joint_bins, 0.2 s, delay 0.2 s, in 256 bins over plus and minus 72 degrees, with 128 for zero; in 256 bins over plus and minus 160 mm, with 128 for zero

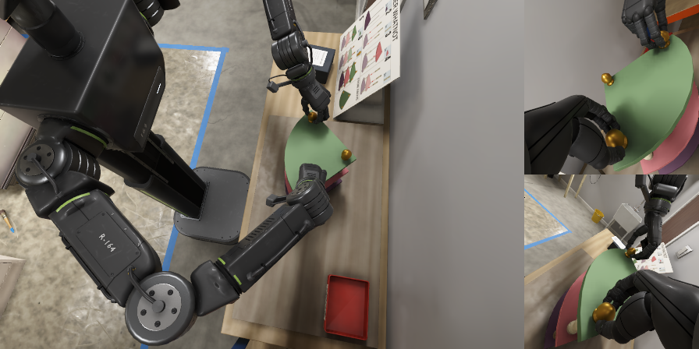R joints 88 41 -103 93 115 -49 -50, 508 -90 263, 1 -2 -100, 1 100 -2, 19, tips 14 22 104, 20 55 105, 5 53 105, -8 35 48, -18 35 43. L joints 96 48 -113 115 55 -46 54, 505 118 263, -2 1 -100, -87 49 2, 20, tips 11 -23 104, 20 -55 105, 5 -56 105, -8 -34 48, -18 -34 44. Torso joints 926. Base. Camera 491 -308 941, -14 32 -94, 98 17 -8

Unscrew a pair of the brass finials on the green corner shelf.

130 133 125 136 127 139 141 14 128 121 130 128 130 129 128 130 129 128 128 128 128 128 128 129 132 127 128 130 139 114 16 127 133 130 129 126 129 128 127 129 128 127 127 128 128 128 128 128 128 128
